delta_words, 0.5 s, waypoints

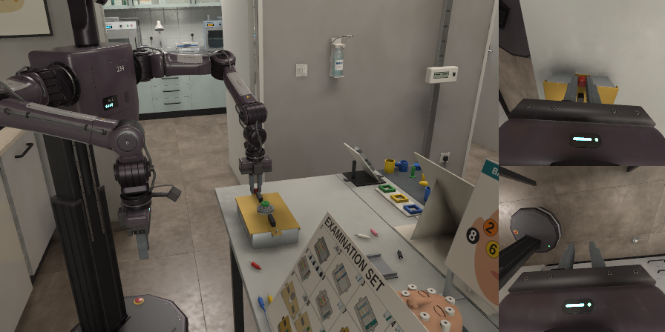R -269 547 822, 0 100 0, 19 0 -98, 28. L 6 634 1329, -1 100 1, 98 0 21, 15. Base. Camera 709, -1 38 93, 100 3 0

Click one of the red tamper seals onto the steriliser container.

R left 1 tipaway 0 L up 6 tipaway 0 close 1 B500500500
